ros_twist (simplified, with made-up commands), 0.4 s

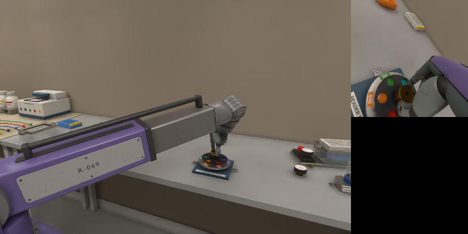R 654 -336 72, 0 0 -100, 86 51 0, 14, tips 15 24 122, 15 70 123, 6 36 87, -9 31 78, -18 32 70. Base. Camera -132 -501 431, 88 38 -27, 40 -92 0

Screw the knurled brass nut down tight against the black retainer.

twist: {linear: {x: 0.001, y: 0.000, z: -0.001}, angular: {x: 0.00, y: -0.01, z: -1.15}}
gripper: {position: 0.000}
thumb: {thumb_x: 0.003, thumb_y: 0.018, thumb_z: -0.007}
index: {index_x: 0.003, index_y: -0.020, index_z: -0.003}
middle: {middle_x: 0.000, middle_y: -0.004, middle_z: -0.009}
ring: {ring_x: 0.000, ring_y: -0.003, ring_z: -0.006}
little: {little_x: 0.002, little_y: -0.001, little_z: -0.010}
cmd_vel: {linear: {x: 0.000, y: 0.000}, angular: {z: 0.000}}
